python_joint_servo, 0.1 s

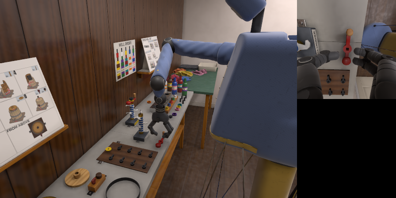R joints 96 17 -118 126 -65 -10 7, 504 4 53, -1 0 -100, -99 -15 1, 35, tips 0 -30 159, 15 28 160, -15 28 160. Torso joints 751. Base. Camera 10 971 736, 48 -80 -36, -86 -51 -1
arm.servo_j([1.670, 0.292, -2.054, 2.199, -1.139, -0.176, 0.121])
arm.gripper.move(0.035)
arm.move_thumb(0.000, -0.030, 0.159)
arm.move_index(0.015, 0.028, 0.160)
arm.move_middle(-0.015, 0.028, 0.160)
torso.move(0.751)
base.move(0.000, 0.000, 0.000)

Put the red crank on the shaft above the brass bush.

arm.servo_j([1.660, 0.294, -2.059, 2.194, -1.135, -0.189, 0.115])
